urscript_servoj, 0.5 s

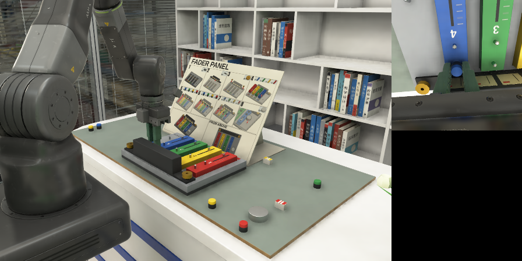R joints -34 45 105 0 30 34, 433 171 70, 0 0 -100, -1 -100 0, 18. Torso joints 449. Base. Camera -122 -640 465, 63 70 -34, 74 -67 -1
servoj([-0.5880, 0.7914, 1.8340, 0.0005, 0.5186, 0.5967])
rq_move(214)
set_torso([0.449])
set_base([0.000, 0.000, 0.0000])

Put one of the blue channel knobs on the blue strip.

servoj([-0.5866, 0.7950, 1.8326, 0.0031, 0.5154, 0.5931])
rq_move(179)
